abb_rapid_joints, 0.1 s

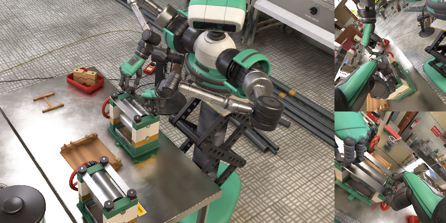R joints 145 47 -118 136 80 -69 87, 402 -86 193, -1 0 -100, 100 6 0, 20, tips 14 31 124, 24 66 125, 5 66 125, -10 40 59, -21 40 54. L joints 113 57 -94 115 123 -65 -37, 406 87 192, 0 0 -100, 2 100 0, 19, tips 17 -31 124, 25 -66 125, 5 -65 125, -10 -40 61, -21 -39 55. Torso joints 239. Base. Camera 1174 1072 1183, -50 -60 -62, -80 60 7
T_ROB_R: MoveAbsJ [144.8,46.6,-117.7,136.1,80.5,-68.9,86.8], vmax, fine, tool0;
T_ROB_R: g_MoveTo 20.3;
T_ROB_R: Set_thumb [13.5,30.5,123.6];
T_ROB_R: Set_index [24.5,66.1,125.1];
T_ROB_R: Set_middle [5.5,65.6,124.8];
T_ROB_R: Set_ring [-9.6,40.3,58.8];
T_ROB_R: Set_little [-21.1,39.6,53.6];
T_ROB_L: MoveAbsJ [113.2,57.2,-94.0,114.6,123.2,-64.6,-37.3], vmax, fine, tool0;
T_ROB_L: g_MoveTo 19.0;
T_ROB_L: Set_thumb [16.5,-31.3,123.5];
T_ROB_L: Set_index [25.0,-65.9,125.2];
T_ROB_L: Set_middle [5.0,-64.7,124.8];
T_ROB_L: Set_ring [-9.8,-40.1,60.8];
T_ROB_L: Set_little [-20.7,-39.4,55.3];
Set_torso [238.6];
Set_base [0.0,0.0,0.0];

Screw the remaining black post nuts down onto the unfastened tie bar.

T_ROB_R: MoveAbsJ [145.3,33.7,-116.6,130.4,87.6,-82.4,114.3], vmax, fine, tool0;
T_ROB_R: g_MoveTo 5.1;
T_ROB_R: Set_thumb [16.9,43.6,120.6];
T_ROB_R: Set_index [22.3,56.5,122.6];
T_ROB_R: Set_middle [5.9,58.1,122.3];
T_ROB_R: Set_ring [-9.7,40.9,57.6];
T_ROB_R: Set_little [-21.1,40.5,52.3];
T_ROB_L: MoveAbsJ [109.2,49.0,-91.0,103.6,132.1,-78.8,-63.7], vmax, fine, tool0;
T_ROB_L: g_MoveTo 4.3;
T_ROB_L: Set_thumb [17.0,-51.7,116.0];
T_ROB_L: Set_index [21.9,-52.4,121.7];
T_ROB_L: Set_middle [6.0,-53.2,120.3];
T_ROB_L: Set_ring [-9.9,-40.1,58.7];
T_ROB_L: Set_little [-20.8,-39.4,53.2];
Set_base [0.0,-0.1,0.0];
